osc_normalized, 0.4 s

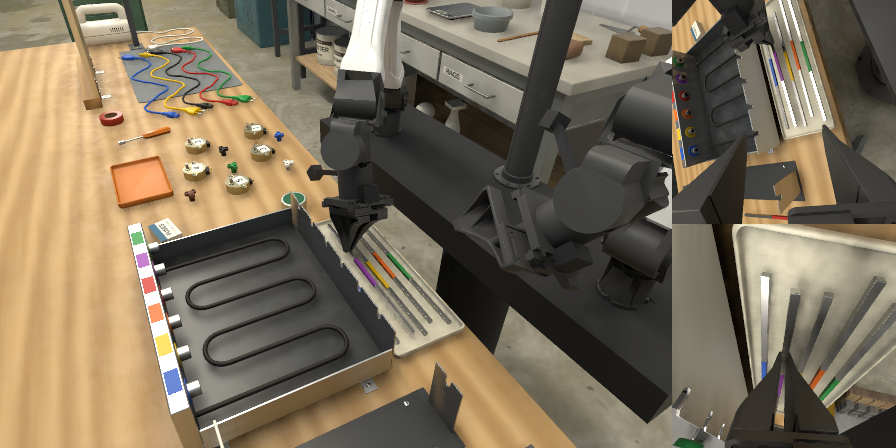R 330 -26 825, 16 43 -89, -99 5 -16, 5. L 265 197 987, 33 -53 -78, -84 22 -50, 75. Camera 660 512 1363, -39 -69 -61, -87 50 -1

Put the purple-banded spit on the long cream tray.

[0.000, -0.001, -0.037, 0.003, -0.003, 0.000, 1.00, 0.000, 0.000, 0.000, 0.000, 0.000, 0.000, -1.00]
